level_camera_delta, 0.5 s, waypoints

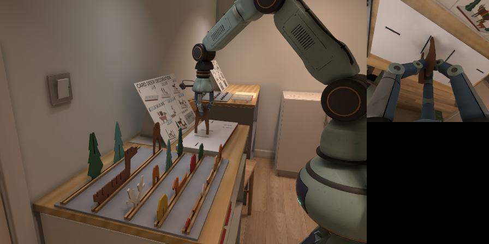R 85 284 1113, 0 100 0, 36 0 93, 0, tips 0 -9 145, 5 4 145, -5 4 145. Base. Camera 422, 0 29 96, 100 0 0

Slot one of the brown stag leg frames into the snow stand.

R500516496500501499543t500530478i467480464m535479464 B500500500
